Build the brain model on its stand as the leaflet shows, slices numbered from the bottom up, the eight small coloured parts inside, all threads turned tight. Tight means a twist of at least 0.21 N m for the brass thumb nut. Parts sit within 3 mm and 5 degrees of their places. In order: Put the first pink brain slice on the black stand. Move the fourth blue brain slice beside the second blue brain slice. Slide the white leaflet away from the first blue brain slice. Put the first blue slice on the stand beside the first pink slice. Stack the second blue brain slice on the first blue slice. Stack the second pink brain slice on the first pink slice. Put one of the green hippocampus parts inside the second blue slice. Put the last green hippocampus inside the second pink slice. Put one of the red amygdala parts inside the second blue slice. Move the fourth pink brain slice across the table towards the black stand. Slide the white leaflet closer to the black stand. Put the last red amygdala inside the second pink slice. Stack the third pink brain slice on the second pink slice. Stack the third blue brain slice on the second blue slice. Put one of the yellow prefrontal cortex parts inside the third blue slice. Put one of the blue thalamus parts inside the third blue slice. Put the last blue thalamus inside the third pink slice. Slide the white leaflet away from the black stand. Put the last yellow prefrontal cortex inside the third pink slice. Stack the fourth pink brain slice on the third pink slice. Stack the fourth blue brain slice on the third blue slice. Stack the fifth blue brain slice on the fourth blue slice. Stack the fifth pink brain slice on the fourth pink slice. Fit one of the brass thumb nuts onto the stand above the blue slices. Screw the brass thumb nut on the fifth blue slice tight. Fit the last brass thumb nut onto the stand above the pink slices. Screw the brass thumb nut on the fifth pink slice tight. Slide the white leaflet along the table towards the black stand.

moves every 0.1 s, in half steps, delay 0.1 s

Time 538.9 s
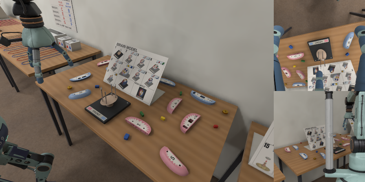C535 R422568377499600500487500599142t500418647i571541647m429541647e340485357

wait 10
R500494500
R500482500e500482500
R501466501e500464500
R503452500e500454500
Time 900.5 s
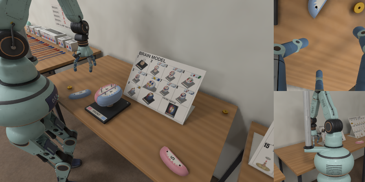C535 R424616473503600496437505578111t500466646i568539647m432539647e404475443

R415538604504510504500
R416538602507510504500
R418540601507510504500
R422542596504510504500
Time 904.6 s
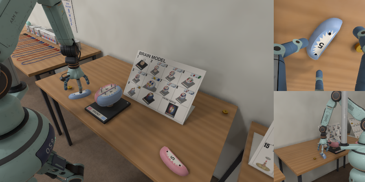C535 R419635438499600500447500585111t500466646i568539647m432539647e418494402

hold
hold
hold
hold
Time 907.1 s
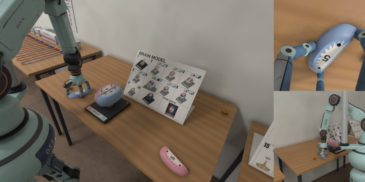C535 R419646439499600500446500584098t500483647i565541646m435541646e420502409

hold
hold
hold
hold
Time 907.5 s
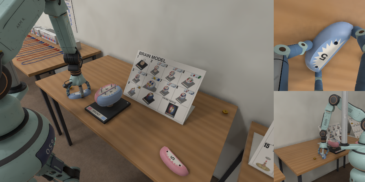C535 R419647439499600500446500584098t500475646i565533647m435534647e420502409

R500498500
R500482500
R503460500
R510434495
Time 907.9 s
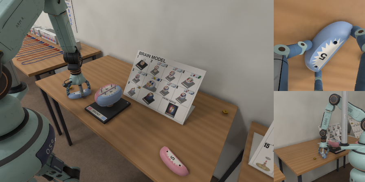C535 R419644439499600500446500584098t500475646i565533647m435533647e420501408

R522416487500498500500
R539408481500494500500
R554408473500492500500
R563414468499490501500
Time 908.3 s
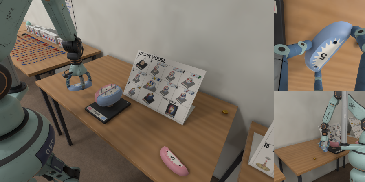C535 R426626436499600501444499583098t500475646i565533647m435533647e420488396

R570420466499488501500
R576426463500486500500
R580434462500486500500
R586442458499486499500
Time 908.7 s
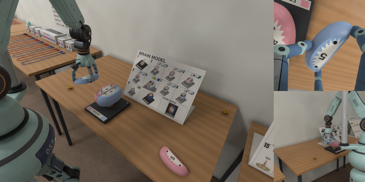C535 R441609429498600501436498577098t500475646i565532647m435533647e424478380

R590452457499484499500
R592470454500484500500
R594484455500484500500
R584504460499486499500
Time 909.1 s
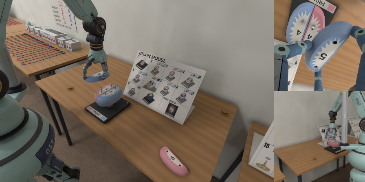C535 R460600419497600501428497569098t500475646i565532647m435533647e429474369

R570520466499490499500
R547530478499494499500
R525532487
R510520495
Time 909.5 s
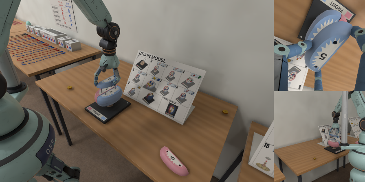C535 R474605413497600501423497564098t500475646i565532647m435533647e437477369

hold
hold
hold
R500500500
R497504500499500499500
